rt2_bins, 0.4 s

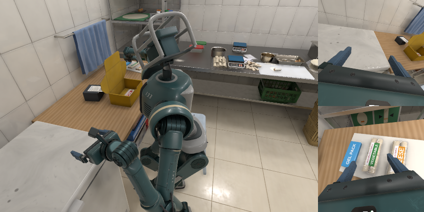R 190 -926 77, -14 -69 -71, -98 21 -1, 90. L 367 259 259, 68 -64 -34, -68 -74 3, 110. Base. Camera 171 747 753, -11 -80 -59, -99 15 -2

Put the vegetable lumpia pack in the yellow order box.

0 131 122 114 133 127 121 53 128 128 128 128 128 128 0 128 128 128
